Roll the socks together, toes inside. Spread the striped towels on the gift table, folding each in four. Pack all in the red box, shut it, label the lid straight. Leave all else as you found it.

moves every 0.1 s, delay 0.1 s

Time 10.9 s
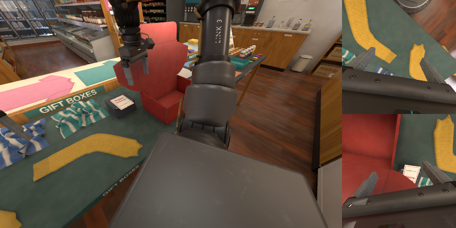C544 R464559365500600500464500407110e526484348 L408559272500600500464500407110e437478206 E431543

hold
E509501
E532502
E565504
E600505
E626507
E641508
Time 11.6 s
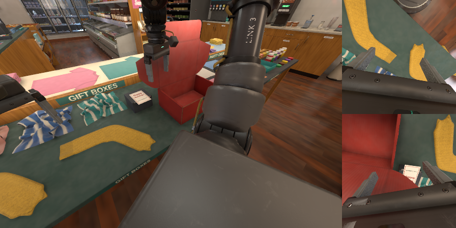C544 R494559369500600500446500416110e551483339 L420559290500600500446500416110e434477220 E443543

E642508
E628507
E600505
E563503
hold
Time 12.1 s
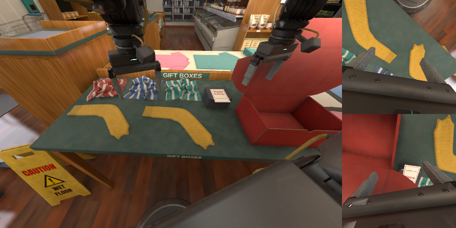C546 R587558340500600500405500470110e611482281 L479558325500600500405500469110e445477262 E482545

hold
hold
hold
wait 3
R500498500 L500498500
R500494500e500494500 L500494500e500494500
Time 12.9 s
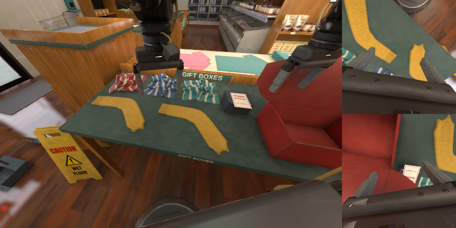C547 R599558330500600500402500480110e617482268 L490558327500600500402500480110e450476268 E489546

R500489500e500489500 L500489500e500489500
R500484499e501484500 L500484500e500483501
R499481499e501481500 L499481499e500480500
R499476500e499477500 L500476500e500477499
R500472500e497475499 L500473500e500476498
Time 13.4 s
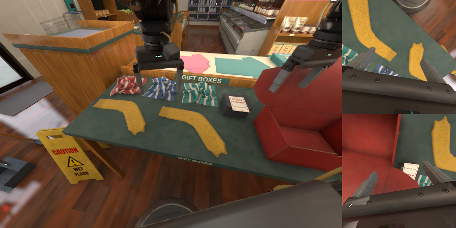C547 R599558330500600500402500480110e617482268 L490557327500600500402500480110e450476268 E489546

R500471500e497475499 L500472500e500476498
R500475500e499476499 L499475499e500477499
R500478500e500477500 L499477499e500477500
R500478500e500477500 L500478500e500477501
R500477500e500477500 L500477500e500477501
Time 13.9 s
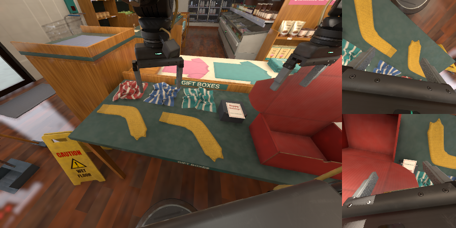C547 R599556330500600500402500480110e616482268 L490556327500600500402500480110e450477267 E489546

R499476499e500477500 L500477500e500477500
R499477499e500478500 L500478500e500477500
R500477500e500478500 L500477500e500478500
R500478500e500478500 L500478500e500478500
R500479500e500478500 L500478500e500478500
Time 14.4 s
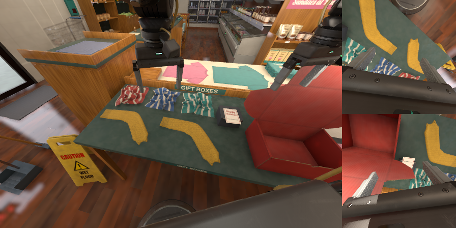C547 R599556330500600500402500480110e616482268 L490556327500600500402500480110e450477267 E489546

R500477500e500477500 L499478500e500477500
R500477500e500477500 L499477500e500477500
R500476500e500477500 L500477499e500477500
R499478499e501478500 L500478499e500478500
R500477500e500477500 L500477500e500477500
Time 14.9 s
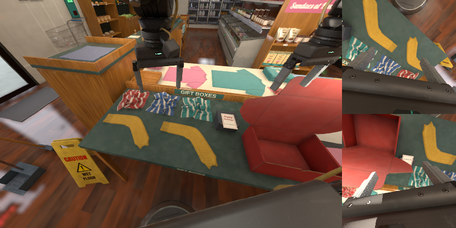C547 R599556330500600500402500480110e616482268 L490556327500600500402500480110e450477267 E489546

R500477500e500477500 L500477500e500477500
R500477500e500477500 L500477500e500477500
R499477500e500477500 L500477500e500477500
R500477500e500477500 L499477500e500477500
R500477500e500477500 L499477500e500477500
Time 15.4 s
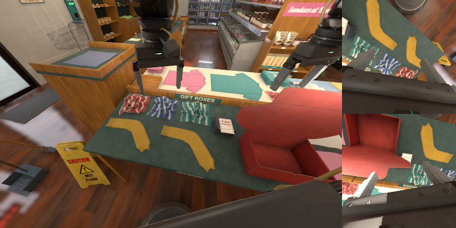C547 R599556330500600500402500480110e616483268 L490556327500600500402500480110e450477267 E489546

R500478499e501478500 L500478500e499477500
R499477499e500477500 L500477500e500477500
R500476500e500477500 L500477499e500477500
R500478500e500478500 L500478499e500478500
R500482500e502480501 L500482500e499479502
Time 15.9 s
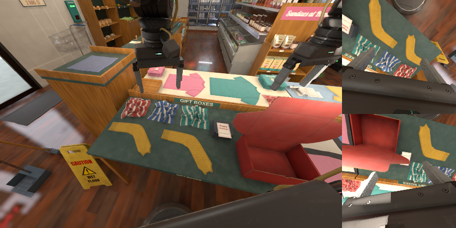C547 R599556330500600500402500480110e616481268 L490556327500600500402500480110e450476267 E489546

R499487500e504483502 L500486500e499482503
R500492500e503489501 L500492500e499488502
hold
hold
hold
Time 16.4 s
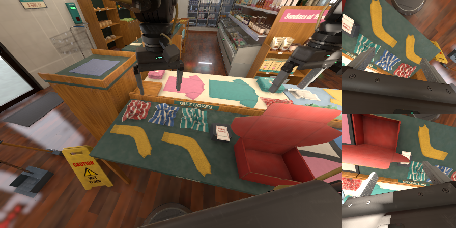C547 R599558330500600500402500480110e617482268 L490558327500600500402500480110e450477268 E489546

R499498500 L499498500
hold
hold
B500500503
B500500511
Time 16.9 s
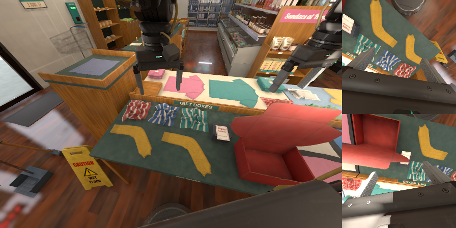C547 R599558330500600500402500480110e617482268 L490558327500600500402500480110e450476268 E489546

B500500523
B500500535
R497499501 L497500500 B500500545
B500500555
B500500563
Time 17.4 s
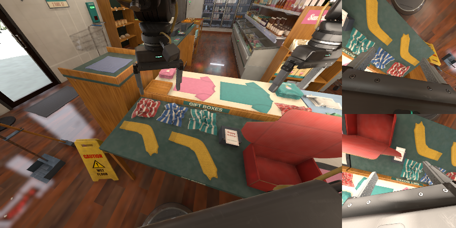C547 R599558330500600500402500480110e616482268 L490558327500600500402500480110e449476268 E489546

R499500500 B500500571
B500500576
R498499500 B500500581
R498499500 L498500500 B500500582
B500500584
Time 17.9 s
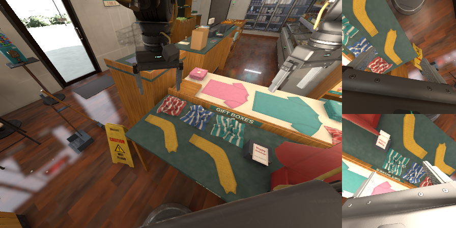C547 R598558330500600500402500480110e618482265 L490558327500600500402500480110e451476270 E489546

B500500581
B500500580
B500500575
B500500568
B500500561
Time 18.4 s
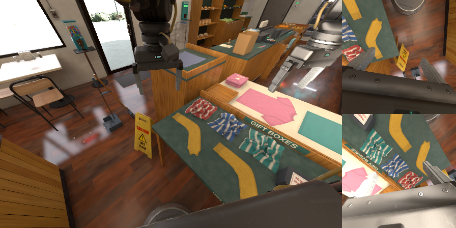C547 R598558330500600500402500480110e618482266 L490558327500600500402500480110e451476269 E489546

R501500499 B500500553
L501499499 B500500543
B500500531
R501500499 B500500519
R502500498 L502500499 B501500508
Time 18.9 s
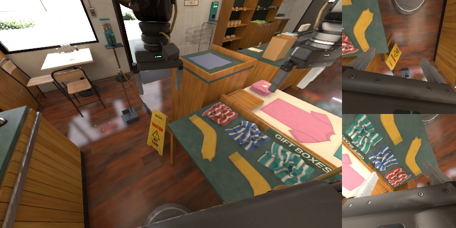C547 R598558330500600500402500480110e617482268 L490558327500600500402500480110e450476268 E489546

B507500502
L502500500 B519500499
R500500502 B533500499
B545500499
B554500499
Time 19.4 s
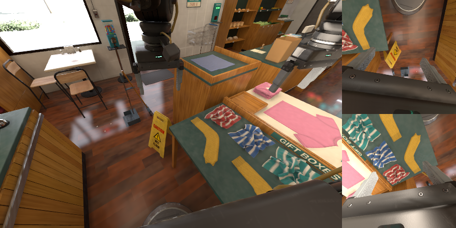C546 R599557330500600501402500480110e617482268 L490557327500600501402500480110e450477268 E489546

B562500499
B565500499
B565500499
B561500499
B555500499
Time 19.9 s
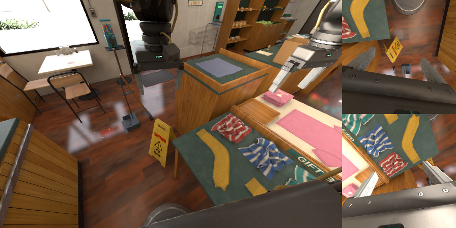C547 R599558330500600500402500480110e617482268 L490558327500600500402500480110e450476268 E489546

B546500500
B534500500
B520500500
B507500498
B501500494
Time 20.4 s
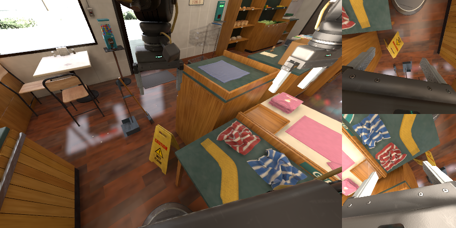C547 R599558329500600499402500480110e617482266 L490558327500600499402500480110e450476266 E489546

R501498495 B499500486
B500500477
R501501502 B500500467
L501501503 B500500459
B500500451
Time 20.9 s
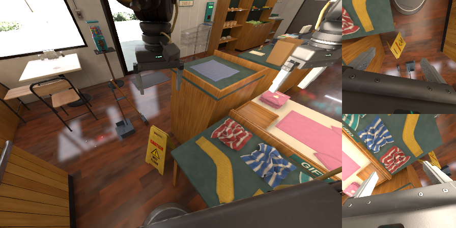C547 R599558330500600500402500480110e617482268 L490558327500600500402500480110e450476268 E489546

B500500445
R501499497 B500500438
B499500432
R500500500 L500500501 B500500426
L501500501 B500500421
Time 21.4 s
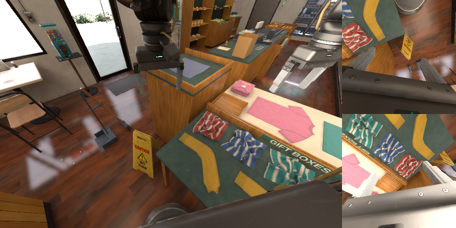C547 R599558330500600500402500480110e617482268 L490558327500600500402500480110e450476268 E489546

R501500499 B500500419
L501500499 B500500416
B500500414
B500500413
B500500413
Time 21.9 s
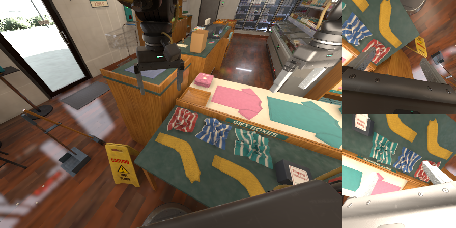C547 R599558329500600500402500480110e615482271 L491558327500600500402500480110e448477267 E489546

B500500413
B500500416
B500500420
B500500423
B500500428
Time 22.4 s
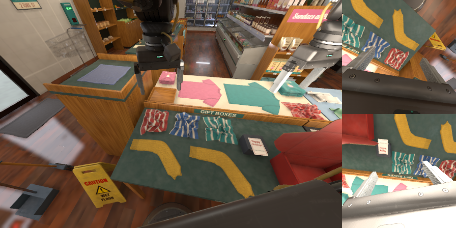C547 R599558329500600500402500480110e617482267 L491558327500600500402500480110e450477268 E489546

B500500433
B500500439
B500500445
L499500500 B500500453
R498500501 L498500500 B500500461
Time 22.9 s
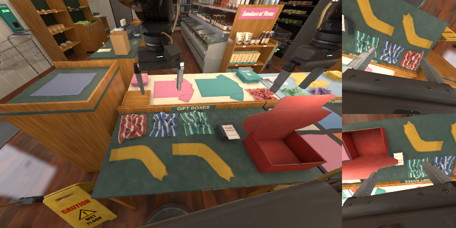C547 R599558329500600500402500480110e616482270 L491558327500600500402500480110e449477267 E489546

B500500470
B500500478
L498500500 B500500487
R498499501 L498500500
hold
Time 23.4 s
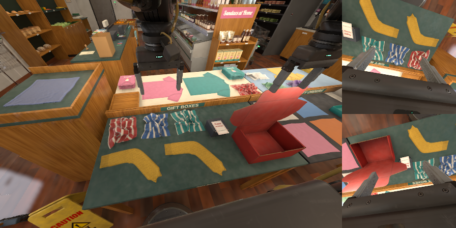C547 R599558330500600500402500480110e617482268 L490558327500600500402500480110e450477268 E489546

hold
hold
hold
hold
E503503
E519515
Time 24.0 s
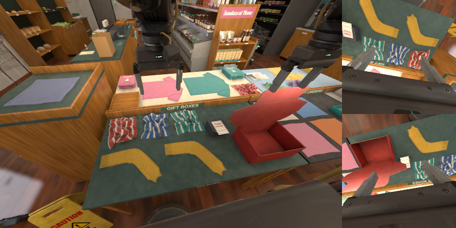C547 R599558330500600500402500480110e617482268 L490558327500600500402500480110e450476268 E489546

E539530
E550537
E540530
hold
hold
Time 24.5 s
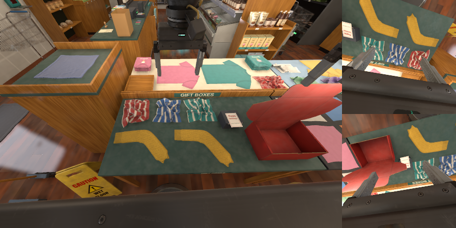C553 R613555316500600500400500494110e622479252 L505555328500600500400500494110e457474276 E497552

hold
hold
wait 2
R498501499500498500460 L494503500500496500460
R495502499500496500460 L487506501500491500460
R492502499500494500460 L479511502500485500460
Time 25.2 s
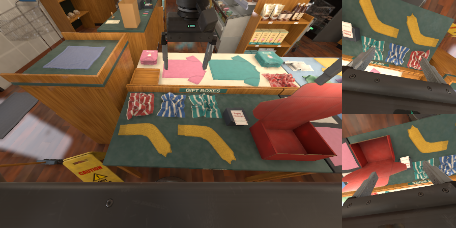C555 R617554310500600500400500499109e623479246 L510555329500600500400500498110e459473279 E500554

R490503498500493500460 L474513503500482500500
R490504497500492500462 L471516504500480500460
R491504498500492500500 L472516504500480500460
R491504498500492500500 L473516503500479500500e474505515
R491504498500492500500 L474516503500480500500e473507517
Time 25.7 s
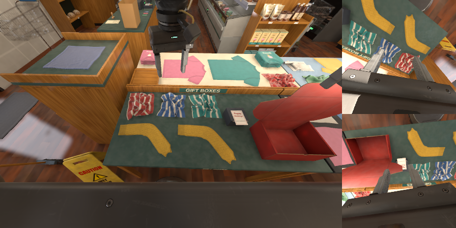C555 R614556309500600500401500489044e623479245 L499560330500600500404500472070e449473283 E500554

R490504498500492500500 L474517503500480500500e475508515
R490504498500492500500e505505502 L473518503500480500500e477508513
R490504497500492500500e507507503 L474517502500480500500e475511516
R491504497500492500500e508507503 L475518502500480500500e474513517
R491505498500492500500 L476519503500479501500e476513515
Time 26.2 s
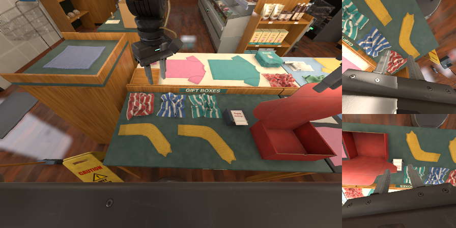C555 R608558308500600500404500474042e625480246 L485570332500600500421500438042e436477291 E500554

R491505498500492500500 L476519503500480501500e479511511
R491505498500491500500 L476519503500480500500e480510510
R491504497500491500500 L476519502500480500500
R490504497500492500500 L476520502500479500500
R490504498500492500500 L477521502500480500500e478516512
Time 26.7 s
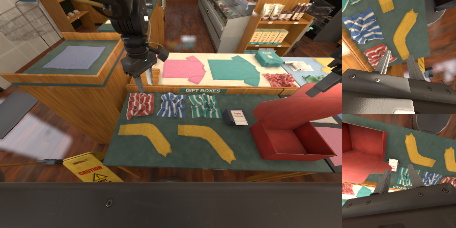C555 R604561307500600500408500460042e626481247 L473579333500600500448500415042e425483297 E500554

R491505498500492500500 L478521503500480500500e475521514
R491505499500492500500 L478521502500480500500e477520513
R491505498500492500500 L478521502500479500500
R491504498500492500500 L479521502501480500500
R491505497500492501500 L479522501500480500500e480523511
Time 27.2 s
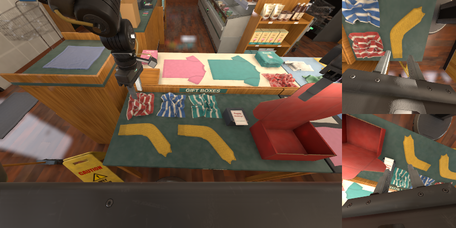C555 R599563306501600500415501448042e626481248 L462590334501600500480500402042e414491303 E500554

R491505498500492501500e504505505 L480522501500480500500e478525511
R491505498500491500500e506507507 L480523501500480500500e480523509
R491504499500491500500e505507508 L480523502500480501500
R491505498500491500500 L481523502500480501500
R491505498500492500500 L482524501500480500500e482522506
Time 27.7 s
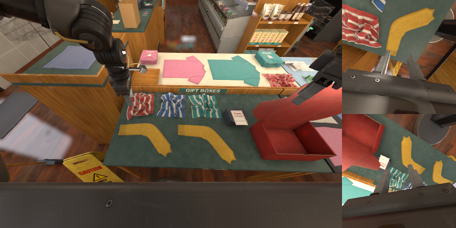C555 R595565305500600500424500436042e627483250 L452601335500600500515500401042e404502307 E500554

R491505497500492500500 L482524501501480500500e478529507
R490505498500491500500 L481525501500479500500
R490505499500491500500 L481526502500479500500
R491505498500491500500 L482526502500480500500
R492505498500491500500 L483527501500480500500
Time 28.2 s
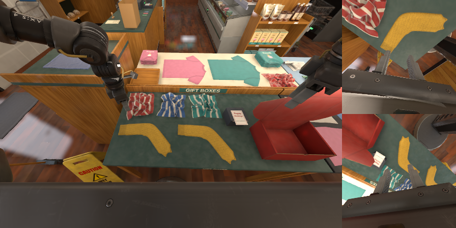C555 R590568304500600500434500425042e627483253 L443613336500600500549500413042e395514310 E500554

R492505498500491500500 L483527501500480500500
R491505498500492500500 L483527501500480500500e485527502
R490505498500492501500 L483528501501480500500e484530501
R491505498500491501500 L483529501501480500500
R492505498500491500500 L484529501500480500500
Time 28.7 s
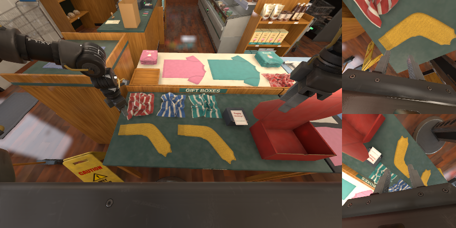C555 R586571303500600500446500416042e625483255 L434627336500600500576500435042e388526311 E500554

R492505498500491500500 L485528501500480500500
R491506498500492500500 L485529501500480500500
R491506498500492500500e499502509 L485530501500480500500
R491505498500491500500e501504510 L485531501500480500500e489531497
R491505498500491500500e503506511 L486531501500480500500e489532496
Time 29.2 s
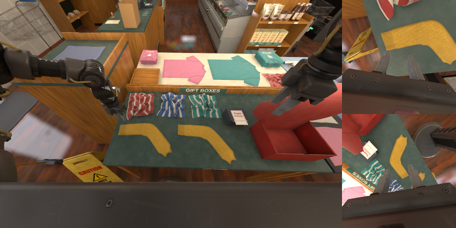C555 R582573302500600500458500409042e624483258 L427640337500600500592500461042e382538311 E500554

R492506498500491500500e501506510 L486531501501479500500
R492506498500491500500e499504509 L487531501501480500500
R492506498500492500500 L487531500500481501500
R493504499500493500500 L489525500500484500500
R495503499500495500500 L493518500501488500500
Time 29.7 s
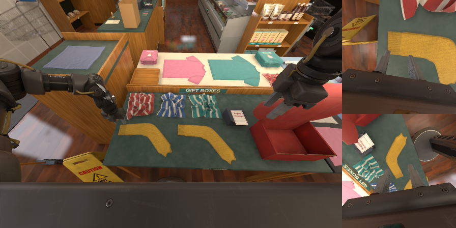C555 R578576301500600500472500404042e624485263 L420656337500600500600500495042e379552309 E500554

L496509500
L499503500500498500500
R500500500
R500500500
hold
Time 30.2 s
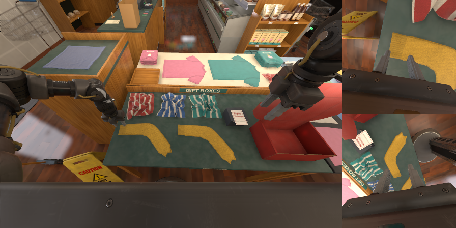C555 R576577301500600500478501403042e623484264 L418662338500600500600500509042e378556309 E500554

R500500500
R502500500500501501500 L500500500
R505500501501503503500
R509499503502505504500e513506488
R514500504503507506500e517509483
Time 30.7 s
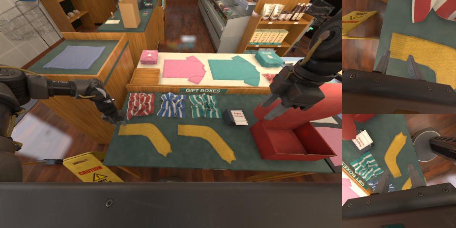C555 R577577301499600501476500403042e625485263 L418662337500600500600500509042e378556309 E500554

R517501505504509507500e522513478
R519502505504510509500e527520475
R520504505504512511500e530525472
R521507506505513513500e533532470
R521511506505513515500e533538470
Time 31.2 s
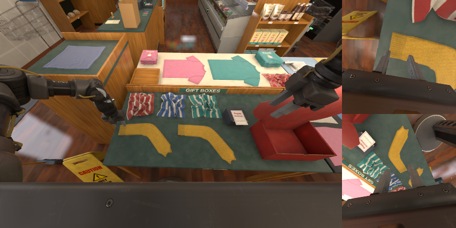C555 R585578304486599508461502408042e636493252 L418662337500600500600500509042e378556309 E500554

R518516506505512516500e533546471
R514521507504512518500e532554474
R507525508504511519500e529561479
R500529510503510520500e525567486
R491533511502507520500e520571494
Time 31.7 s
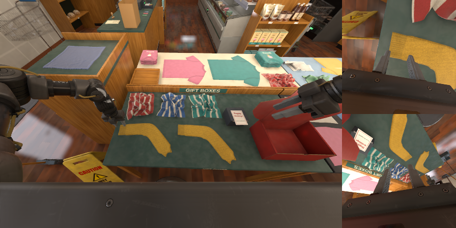C555 R593585307463591519444495417042e652518239 L418662338500600500600500509042e378556309 E500554

R481535513501505520500e514574503
R470535515501502520500e508574513
R459534516501499519500e501573520
R449532517500496518500e494570530
R441528516500494516500e487564539
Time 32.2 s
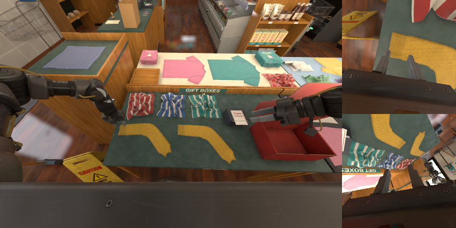C555 R582603314434571525443475421042e658554241 L418662338500600500600500509042e378556309 E500554

R435523514500492513500e482555543
R431520509500490511500e477548547
R430516505500489509500e473539549
R431512502500488507500e470531550
R436509498501487505500e469523548
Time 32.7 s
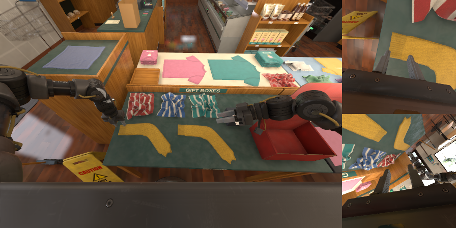C555 R550615320417554514463464415042e649581263 L418662337500600500600500509042e378556309 E500554

R441508495502487503500e469516545
R446506492502488502500e469510542
R453505491502489500500e471506537
R461504491502490499500e474503532
R469504491502492499500e478500526
